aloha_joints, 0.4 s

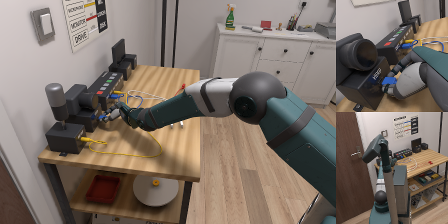R joints 89 58 73 -19 70, 118 -816 45, 58 -65 -49, -73 -68 2, 7, tips 13 33 124, 15 64 126, 7 45 62. Torso joints 480. Base. Camera 438 -184 525, -61 -57 -55, -70 71 5
[1.545, 1.004, 1.277, -0.327, 1.227, 0.07, 0.013, 0.033, 0.124, 0.015, 0.064, 0.126, 0.007, 0.045, 0.062, 0.480, 0.000, 0.000, 0.000]

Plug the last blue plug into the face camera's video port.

[1.541, 1.011, 1.261, -0.317, 1.229, 0.00, 0.015, 0.045, 0.120, 0.017, 0.051, 0.122, 0.007, 0.045, 0.062, 0.480, 0.000, 0.000, 0.000]
